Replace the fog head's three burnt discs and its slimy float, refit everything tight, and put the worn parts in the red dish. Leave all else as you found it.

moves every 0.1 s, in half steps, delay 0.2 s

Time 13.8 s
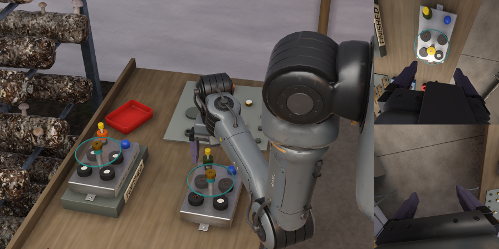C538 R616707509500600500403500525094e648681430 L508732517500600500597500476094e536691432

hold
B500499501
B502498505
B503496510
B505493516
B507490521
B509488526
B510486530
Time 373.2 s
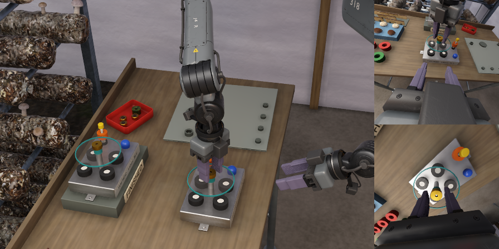C538 R505749525500600501554500584038e501639586 L547737508419550530535500594048e620683417

R500500500500398500500
R500498500500396500500
R500500500500396500500
R500500500500396500500e498486494
R500500500500396500500e500504504
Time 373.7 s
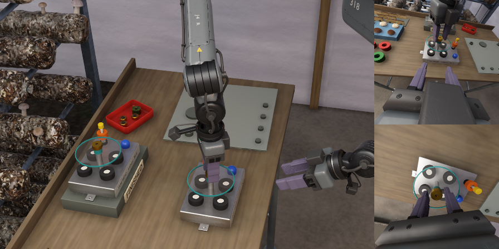C538 R505749525500600500461500592038e500632581 L547737508419550530535500594048e620683417

R500500500500396500500e500502504
R500500500500398500500e500500502
R500500500500396500500e500502502
R500500500500396500500e500498500
R500500500500396500500e500502502
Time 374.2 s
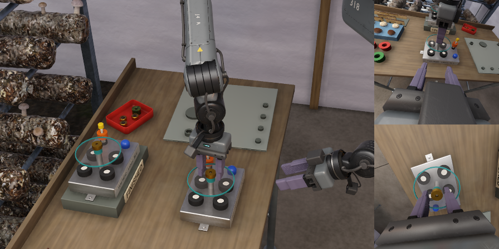C538 R505749525500600500402500518038e500632582 L547737508419550530535500594048e620683417

R500500500500404500500
R500500500500440500500
hold
hold
R500500502500500500462
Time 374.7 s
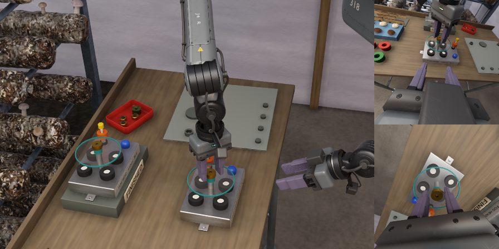C538 R505749525500600500412499453038e500630581 L547737508419550530535500594048e620683417

hold
R500500500
hold
hold
hold
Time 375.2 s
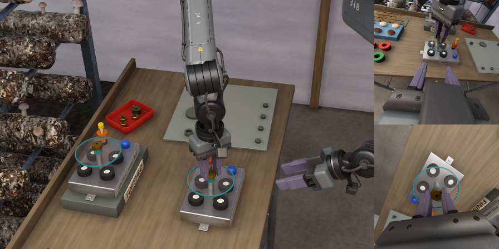C538 R505749525499600500412499453025e500630581 L547737508419550530535500594048e620683417

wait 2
R502500500500544498500
R502500500500588498500
R502500500500602500500
R502500500500602498500
R502500500500604498500
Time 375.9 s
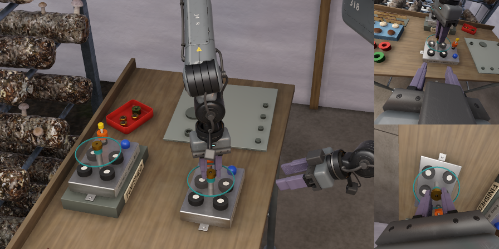C538 R505749525499600500400499503025e500635584 L547737508419550530535500594048e620683417

R502500500500604500500
R502500500500604500500
R500500500500604500500
R500500500500604500500
R500500500500602500500
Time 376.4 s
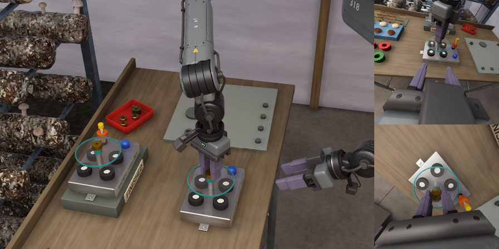C538 R505749525500600500447499585025e502643589 L547737508419550530535500594048e620683417

R500500500500602500500e509522510
R500500500500604500500
R500500500500604500500
R500500500500602500500
R500500500500602500500e509518510
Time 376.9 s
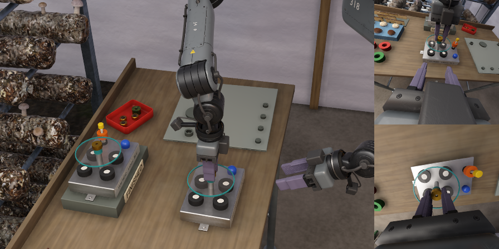C538 R505749525500600501541500591025e505650592 L547737508419550530535500594048e620683417

R500500502500604500500e504510508
R500500502500604500500e500500502
R502500502500604500500
R502500500500602500500e500500502
R502500500500602500500
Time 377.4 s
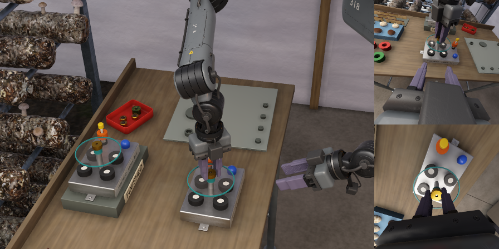C538 R505749525500600500599500517025e506654593 L547737508419550530535500594048e620683417

R502500502500604500500e498498500
R502500502500604500500e498494500
R502498502500602500500
R502498500500602500500
R502498500500604500500
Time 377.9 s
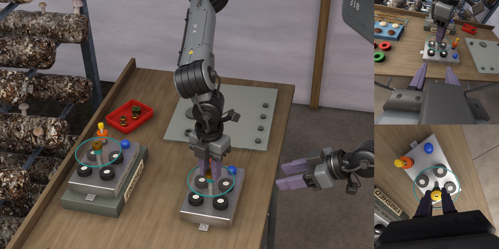C538 R505749525500600500569500428025e507654593 L547737508419550530535500594048e620683417

R502498500500598500500e508516504
R502498500500562498500
R498500500500522500500
hold
R498500500500502500500
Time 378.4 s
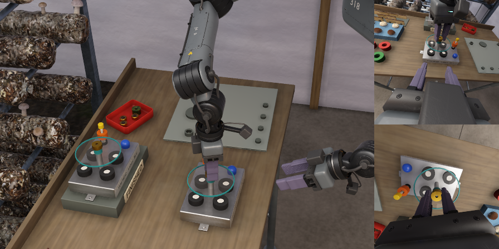C538 R505749525500600500511500401025e509658594 L547737508419550530535500594048e620683417

hold
R498500500500500500514
hold
hold
hold
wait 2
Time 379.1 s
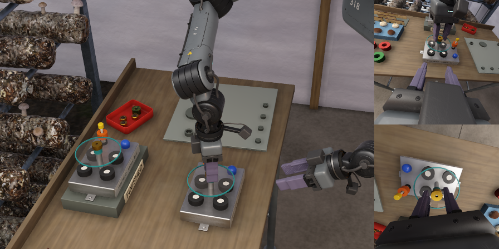C538 R505749525500600500510500401039e509658594 L547737508419550530535500594048e620683417

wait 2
R500494500
R500486500
R500478500
R502472504500498500530e488476505
R507464520500486500500e481456517
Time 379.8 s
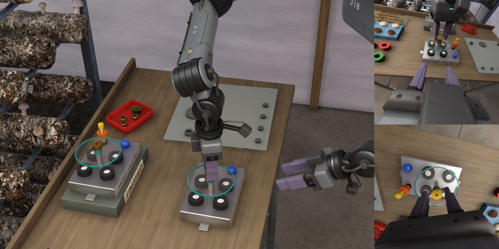C538 R505746525500600500511500401039e508657595 L547737508419550530535500594048e620683417

R514458539500472500500e478438533
R526462563500464500500e485438553
R535472580500462500500e494440566
R539480588500464500500e504452576
R537486588500464498500
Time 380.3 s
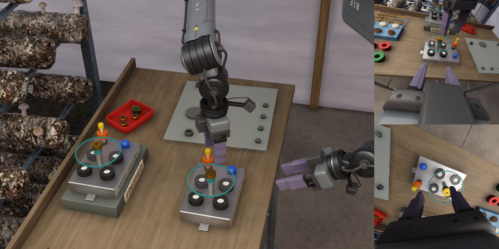C538 R510737538500600500535500406069e504642606 L547737508419550530535500594048e620683417

R537496588500464498500
R535504584500464500500
R526516563502464500500
R514524535502466500500
R507518514500480500500
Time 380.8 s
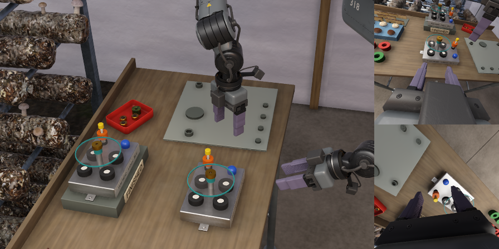C538 R519736560500600500565500424069e511638627 L547737509419550530535500594048e620683417

R502506504
R500500502
hold
hold
hold
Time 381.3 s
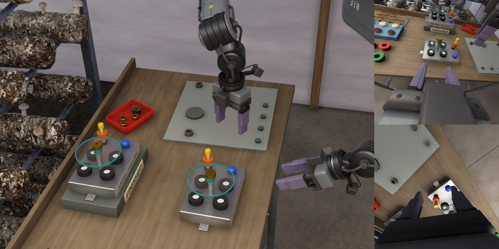C538 R520738562500600500571500430069e512638629 L547737508419550530535500594048e620683417

hold
hold
hold
hold
hold
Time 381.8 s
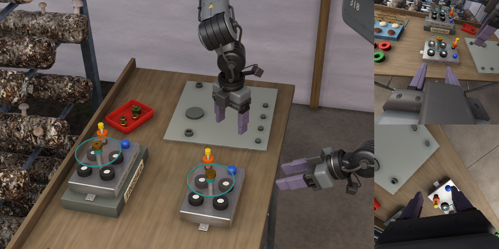C538 R520738562500600500571500430069e512638629 L547737508419550530535500594048e620683417

done
